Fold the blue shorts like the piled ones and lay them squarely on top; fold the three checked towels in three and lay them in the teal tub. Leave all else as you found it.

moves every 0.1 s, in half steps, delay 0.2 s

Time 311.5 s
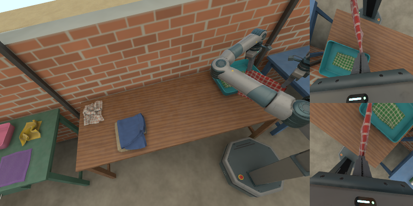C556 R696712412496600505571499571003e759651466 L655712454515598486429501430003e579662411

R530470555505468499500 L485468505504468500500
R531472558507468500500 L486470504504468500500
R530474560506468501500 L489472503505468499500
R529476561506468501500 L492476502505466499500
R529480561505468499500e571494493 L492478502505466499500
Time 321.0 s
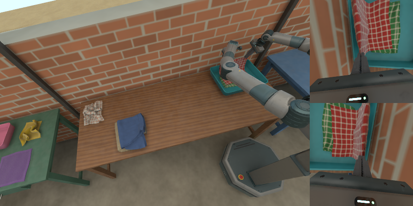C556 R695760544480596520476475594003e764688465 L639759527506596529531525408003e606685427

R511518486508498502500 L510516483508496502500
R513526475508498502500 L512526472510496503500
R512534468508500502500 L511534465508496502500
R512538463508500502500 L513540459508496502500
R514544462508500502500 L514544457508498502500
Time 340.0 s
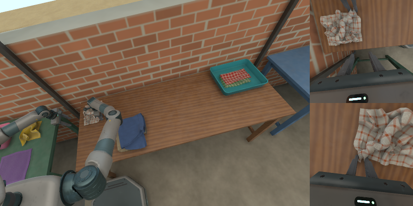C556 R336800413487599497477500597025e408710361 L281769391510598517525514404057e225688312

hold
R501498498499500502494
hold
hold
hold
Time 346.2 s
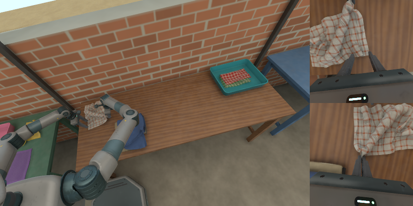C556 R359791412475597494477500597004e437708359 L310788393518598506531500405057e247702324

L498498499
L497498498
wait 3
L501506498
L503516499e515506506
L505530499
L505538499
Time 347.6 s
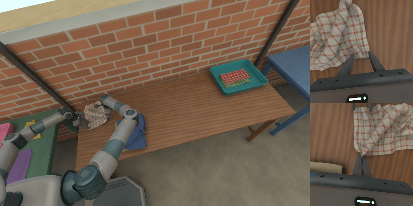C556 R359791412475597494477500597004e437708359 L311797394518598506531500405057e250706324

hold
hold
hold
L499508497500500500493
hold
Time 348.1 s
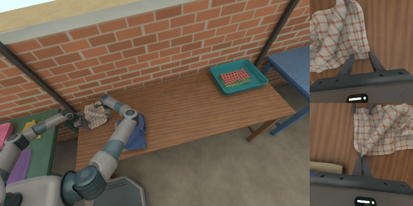C556 R359791411475597494477500597004e437708359 L311799394518598506532500405057e251707324

hold
hold
L498508496500500500496
hold
L498508496500500500493
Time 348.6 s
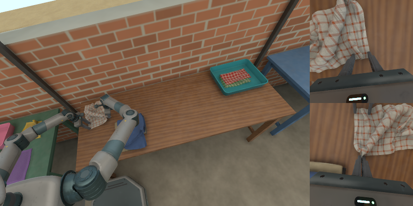C556 R359791411475597494477500597004e437708359 L311799394518598506532500405047e251707324

hold
L499508495500500500495
hold
L499508495500500500494
hold
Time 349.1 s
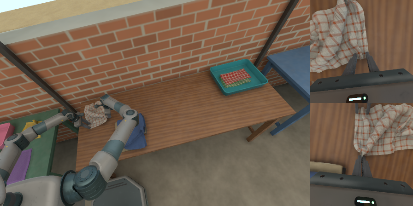C556 R359791411475597494477500597004e437708359 L311799394518598506532500405035e251707324

L499508495500500500494
hold
L499506497500500500494
hold
L499506497500500500494
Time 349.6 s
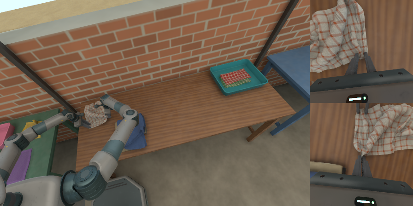C556 R359791411475597494477500597004e437708359 L311799394518598506532500405019e251707324

hold
L499506495500500500494
hold
L499506495500500500494
L499506495498500499494
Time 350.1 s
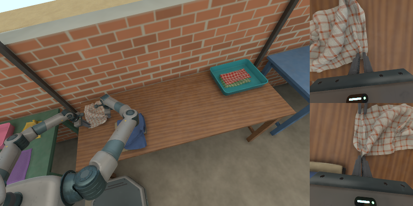C556 R359791412475597494477500597004e437708359 L311799394518598507532501405012e251707324

L500506493498500499494
hold
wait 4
R499496497 L499500495
R499494497 L499492495
R500490496 L499480495
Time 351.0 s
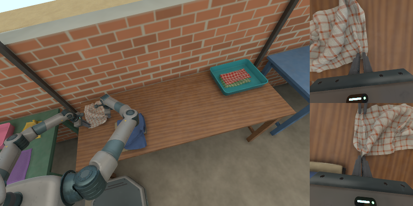C556 R359791411475597494477500597004e437708359 L311799394518598506532500405011e251707324

R500486496 L498468496
R500482496 L497456498
R500480496 L497452498
R501476494502500501500 L496450500502502501500
R501474494504500500500 L497452501503502502500
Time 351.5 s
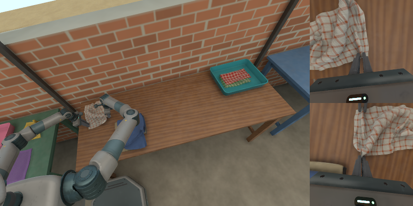C556 R359788411475597494477500597004e438707359 L310792394518598506532500405011e249704324

R501470494505500499500 L497452501503502502500
R503466495505502499500 L497452501503502502500
R503462495505502499500 L495450501504502500500
R503460495505502499500 L496454500506502501500
R503460495505500499500 L495454501
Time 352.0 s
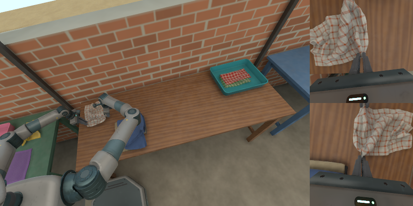C556 R359783410476597497478497597004e442705359 L310784394517598508531503405011e246699324

R503462495505500499500 L496458502504502500500
R505466496505500499500 L496464502503502502500
R502470497 L497472501
L498480499
hold
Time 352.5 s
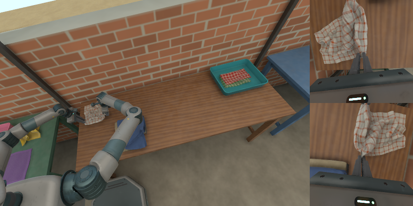C556 R360776410476597501478494597004e445701360 L309776395516598511529506405011e243694324

hold
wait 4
R498498496
hold
hold
R498484499503502499500 L498486499503500499500
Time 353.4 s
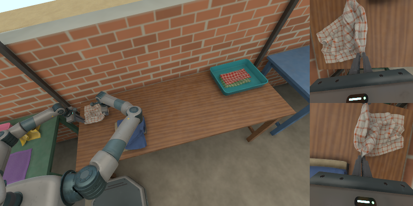C556 R360775410477597501478494597004e445701360 L309775395516598511529506405011e243694324

R499470502504502500500 L496472502504500500500
R500450504507502500500 L493452508506500501500
R499436506510500499500 L491436511507502504500
R498424508510502499500 L489424514507502504500
R498416508511502497500 L486416515510502503500
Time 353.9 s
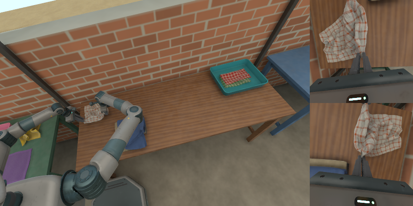C556 R360769411477597504479491597004e446698360 L308769396515598514529509405011e241691324

R498412508510502499500 L486412512510502503500
R496410507511502497500 L484410511510502503500
R497410505511502497500 L486410508510502503500
R497410505513502498500 L487410506510502503495
R498410503512502500500 L486410504511502504495
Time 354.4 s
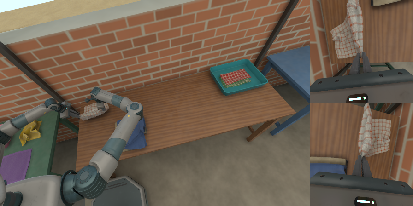C556 R359754413478597511480484597004e448690362 L306754399513597520528516405010e238681324

R498410503513502501500 L485410502511500504500
R496408502513502501500 L484410500511500504500e485448494
R493410500513502501500 L482410499511498504500
R488410500513502501500 L482410499513498505500
R488410497513502501500 L480410498513498505500
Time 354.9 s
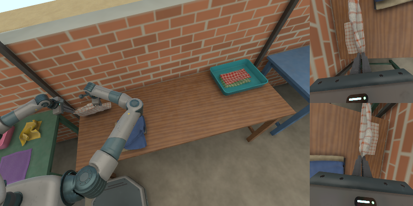C556 R359736414478595520482476595004e449681363 L303736400510596527527524407006e234671322

R485408498512502503500 L479410497513498505500
R483408497515502502500 L480410495514498504500
R483410497515502502500 L480408495514498504500
R482410494515502502500 L481410493514498504500
R485410494513502501500 L481410493511498504500
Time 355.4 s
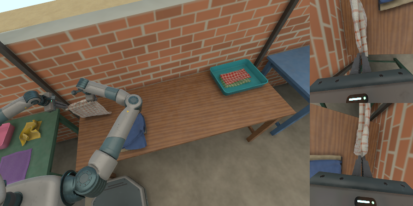C556 R356718414477593529483467593004e449673364 L299718400507593536527533410006e230661319

R485410494513502501500 L482410492511498504500
R485410491513502501500 L482410492513498505500
R485410491513502501500 L480410491513498505500
R484414488513502501500 L481414489513498505500
R484420488513502501500 L484420488511498504500e493456484
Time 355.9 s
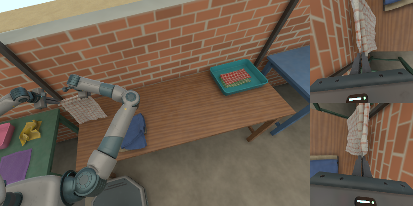C556 R353700413477589538485458589004e446664365 L295700399503590544527542413006e227652315

R486432489511502502500 L487434487510498503500
R489446491508502502500 L490448489508498502500
R494466494 L492466493
hold
hold
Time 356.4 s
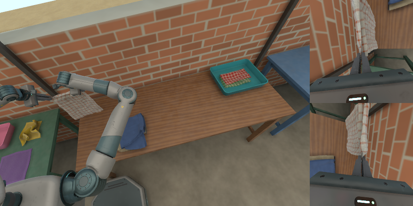C556 R350686411477586545487451586004e444657365 L292686397500586551527549417006e226645312

hold
hold
R500498496
hold
hold
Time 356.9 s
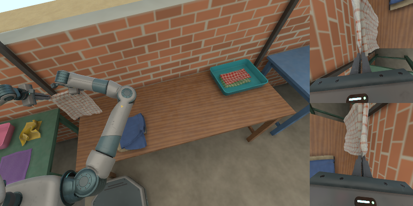C556 R350685411476586545487451586004e444657365 L292685398500586551527549417006e226645312

R502498497
L501498498
hold
hold
hold
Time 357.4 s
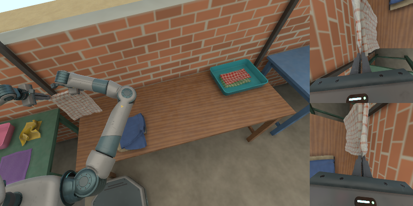C556 R350685411476586545487451586004e444657365 L292685398500586551527549417006e226645312

hold
hold
hold
hold
hold
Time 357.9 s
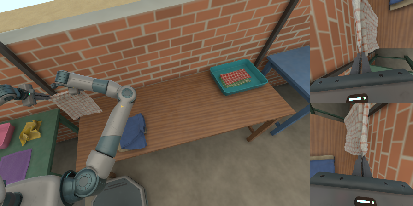C556 R350685411476586545487451586004e444657365 L292685398500586551527549417006e226645312

hold
hold
B500497500
B500491500
B501484500
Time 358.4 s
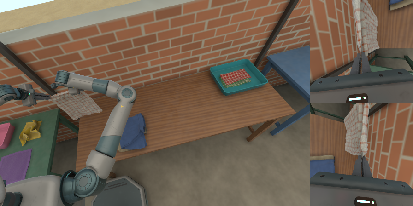C556 R350685411476586545487451586004e444657365 L292685398500586551527549417006e226645312

B501477500
R509500501502500501500 L509498501501500503500 B502471500
R507500500 L507498500 B501466500
B502461500
B502456499
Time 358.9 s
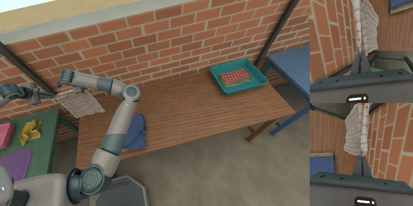C556 R360685414477586546487451586004e456657368 L302685401500586551527549417006e238644316

B502450499
B502446500
B503441500
B503437499
B503434499
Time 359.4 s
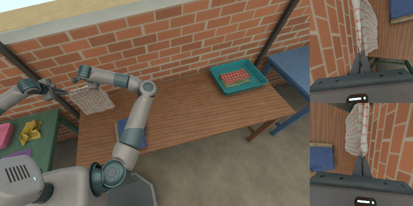C556 R383685421477586546487450586004e481657376 L325685407500586551527549417006e263644323

B503431500
B503428500
B503425499
B503424499
B504423499
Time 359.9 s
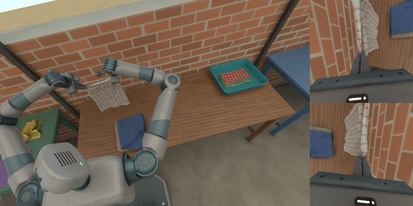C556 R422685432477586546487450586004e516657385 L363685418500586551526549417006e298644333

B504422500
R499498497 B504422499
B503422499
B503423499
B503424500
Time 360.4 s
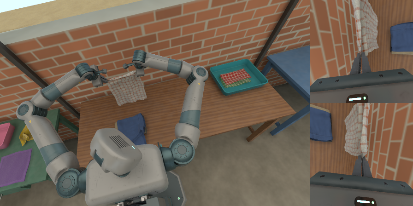C556 R461685443477586546487450586004e555657396 L403685430500586551526549417006e336644345

B503426500
B503428500
B503431499
B503434499
B503438499
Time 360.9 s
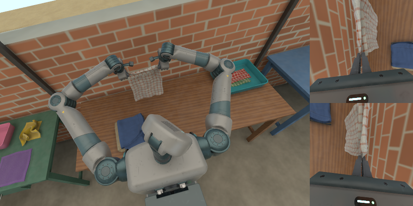C556 R494685452477586546487450586004e591657406 L436685439500586551526550417006e373644355

B503442500
B503446500
B502451500
B502456500
B501461499
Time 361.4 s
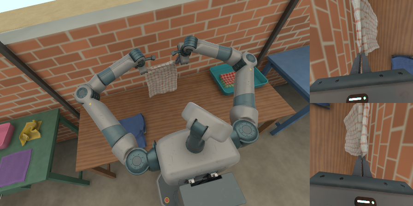C556 R524685461477586546488450586004e620657414 L466685448500586551526549417006e401644363

B501466499
B501472500
B501479500
B501485500
B501491500
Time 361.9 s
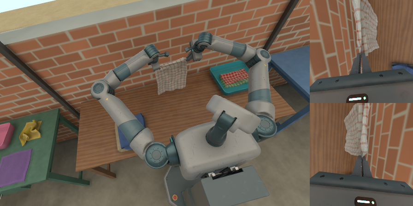C556 R542685465477586546488450586004e636657418 L484685452500586551526550417006e417644368

hold
hold
hold
hold
hold
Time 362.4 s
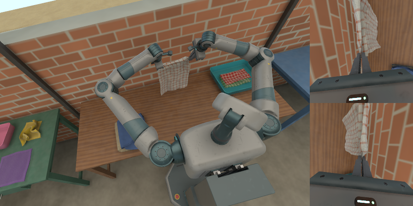C556 R544685466477586546488450586004e638657419 L486685453500586551526549417006e419644368

hold
hold
hold
hold
hold
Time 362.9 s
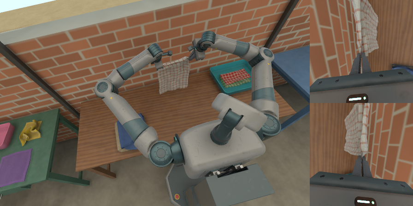C556 R544685466477586546488450586004e638657419 L486685453500586551526549417006e419644368

hold
hold
hold
hold
R497502512 L496502511
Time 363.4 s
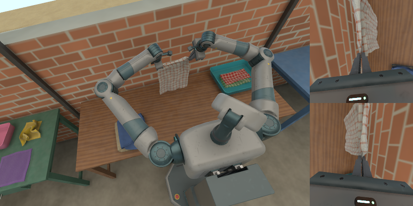C556 R544685466477586546488450586004e638657419 L486685453500586551526549417006e419644368

R493508528500500500500 L493508528
R488518551498500499500 L488518548498500499500
R485526565 L486528564
R482534573497498498500 L484534570497500498500
R482538573 L484540570496500500500
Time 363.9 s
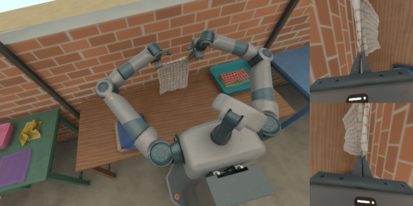C556 R543687473477586545487452587004e635658420 L484688460501586550526549417006e421646371

R485544565496498500500 L485542561
R488546556 L487546553498500499500
R491548543497500501500 L489548542498500499500
R491550534498500499500 L491550534497500498500
R494552522497500498500 L494552522
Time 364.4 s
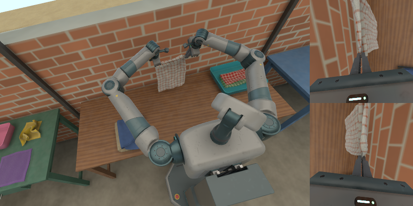C556 R539696485477588542486454588004e628662422 L482696472501588548526546415006e426652376

R496554514497498498500 L497554512497500498500
R500558500494498499500 L500558500496500500500
R503564488494498499500 L503562488494500499500
R505568475493498500500 L505568475494500499500
R508572467492500498500 L506572466492500498500
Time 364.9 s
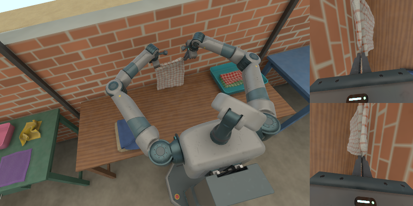C556 R538707490478589539485457589004e626668423 L481707476502589545527543414006e428658378

R509572461491500499500 L509570461492502498500
R508568458489498498500 L508568458490502497500
R509564457489498498500 L509564457490502497500
R510562455489498498500 L510564455489502498500
R512560452490498497500 L511560453489502498500
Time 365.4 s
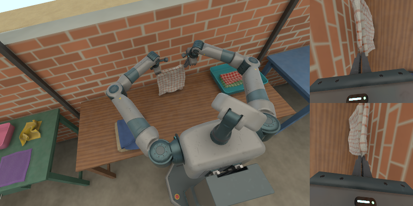C556 R540723483478592533483463592004e629676422 L482723469504592539527537411006e425666376

R512558449490498497500 L512558449489502498500
R513556447489498496500 L511556446489500498500
R512554444488498497500 L512554444489500498500
R513554443488500497500 L513556443489502498500e492524493
R514554441489498498500 L513554443490502497500
